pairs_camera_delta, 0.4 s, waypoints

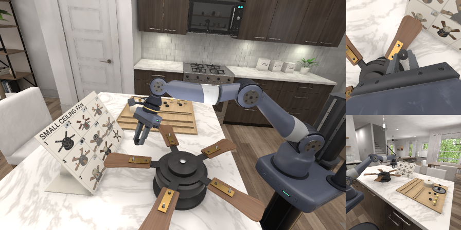R -135 98 685, -37 92 12, -72 -37 60, 26. Base. Camera 614, 7 -88 -47

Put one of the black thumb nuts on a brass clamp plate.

position x=-14 y=+13 z=-32 rotation rx=-0.4 ry=-3.6 rz=-0.6 grip=-10
